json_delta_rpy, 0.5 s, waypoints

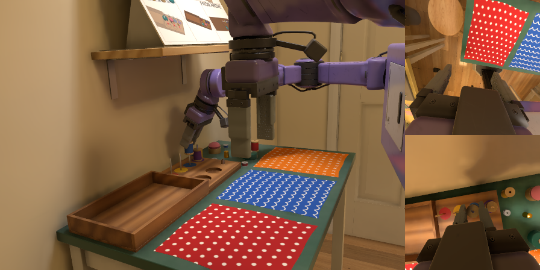R 659 -184 97, 49 -9 -87, -16 -99 1, 29. L 360 250 231, 0 0 -100, -17 -99 0, 94. Base. Camera 252 758 373, 34 -91 -24, -94 -34 -5

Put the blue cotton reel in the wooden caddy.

{"right": {"position": {"x": -0.5, "y": -0.4, "z": -29.8}, "rotation": {"roll": 0.2, "pitch": 0.0, "yaw": 0.0}, "grip": 0.27}, "left": {"position": {"x": 0.4, "y": 0.1, "z": 0.1}}, "base": {"forward": -0.2, "left": 0.0, "turn_left": 0.0}}
